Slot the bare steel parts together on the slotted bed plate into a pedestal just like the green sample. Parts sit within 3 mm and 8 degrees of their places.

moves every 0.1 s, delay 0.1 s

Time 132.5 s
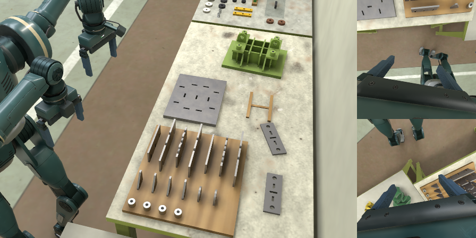C545 R421691427500600501552500585110e384651362 L439677487500600499448499415110e417629559

hold
R500502500 L500502500
R500509500e500509500 L500509500e500509500
R500517500e500517500 L500517500e500517500
R500523500e500522500 L500523500e500522500
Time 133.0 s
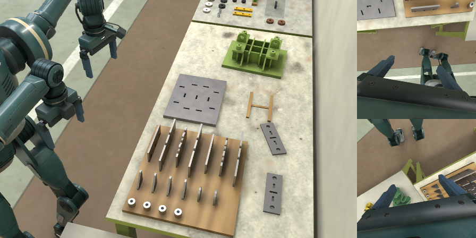C545 R421694427500600501552500585110e384652362 L439680487500600499448499415110e417631559

R500525500e500523499 L500525500e501523500
R500524500e500523499 L500524500e501523500
R500521500e500521500 L500522500e500521500
R500521500e500521500 L500521500e500521500
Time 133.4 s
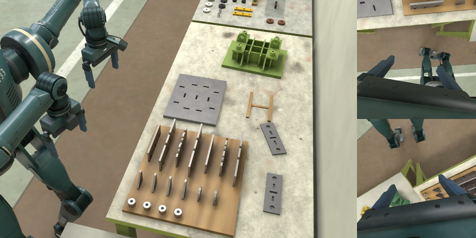C545 R421704427500600501552500585110e384662362 L439691487500600499448499415110e417641559

R500521500e500521500 L500520500e500521500
R500518500e500520500 L500518500e499520500
R500512500e500515501 L500512500e498516499
hold
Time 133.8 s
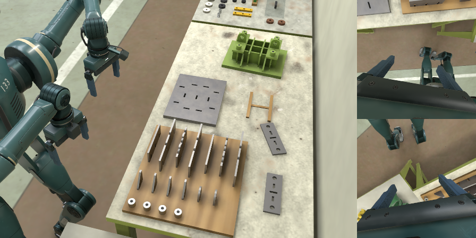C545 R421712427500600501552500585110e384671362 L439698487500600499448499415110e417650559

hold
hold
hold
hold
L500501500
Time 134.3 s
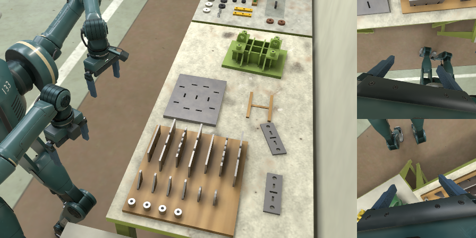C545 R421713427500600501552500585110e384673362 L439699487500600499448499415110e417652559

B501502501
B503505502
B504509504
B506513506
B507516507
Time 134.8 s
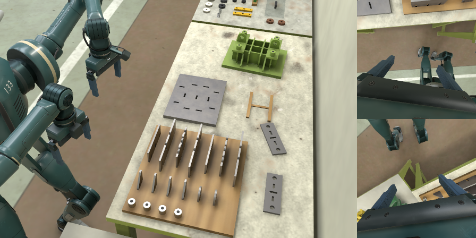C545 R423713428500600501551500586110e387673364 L441700489500600499448499414110e418652561

B509519508
B510521509
B512524511
B513527512
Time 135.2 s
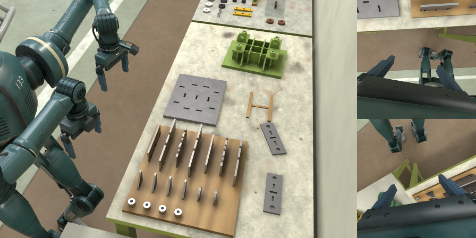C545 R431713435500600501549500587110e396673370 L448700496500600499450499413110e423652567

B514530513
B514532514
B515533515
B516535516
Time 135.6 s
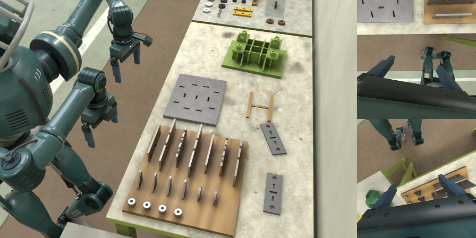C545 R443713447500600501546500589110e411673380 L458700508500600499454499411110e430652578

B517536516
B518538516
B518539517
B518539518
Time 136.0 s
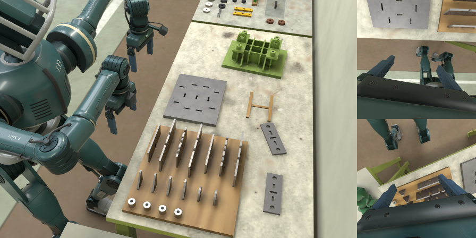C545 R456713460500600500542500591110e430673393 L468700522500600499458499409110e439652592

B518539518
B519539517
B519539517
B518538517
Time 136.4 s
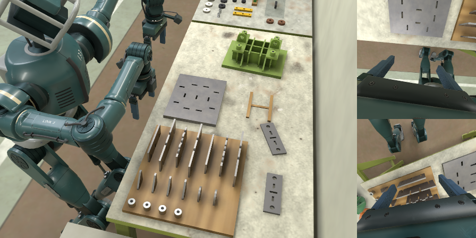C545 R473713479500600500537500593110e449673409 L481699541500600499463499407110e447652608

B517537517
B516536516
B516535515
B516533514
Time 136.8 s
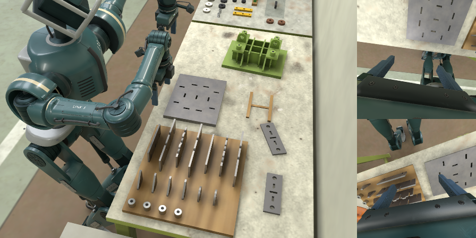C545 R486713493500600500532500595110e466673424 L491700556500600499467499406110e454652623

B515531514
B513529513
B512526512
R500500500 B511523510
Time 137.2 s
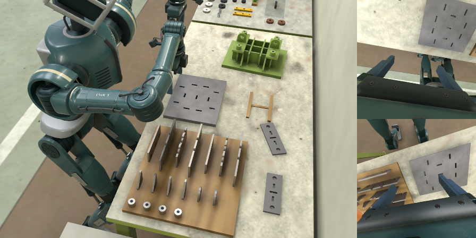C545 R498713510500600500528500596110e480673438 L500700573500600499472499404110e460652637

B510521509
B508518508
B507514506
B505511505
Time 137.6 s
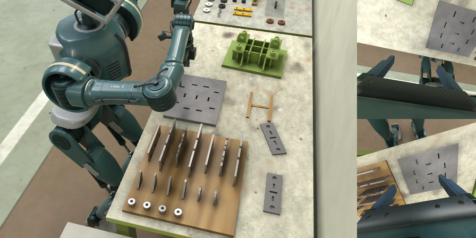C545 R505713521499600500525500597110e489673448 L506700584500600499475499403110e463652646

B504508504
B502504502
hold
hold
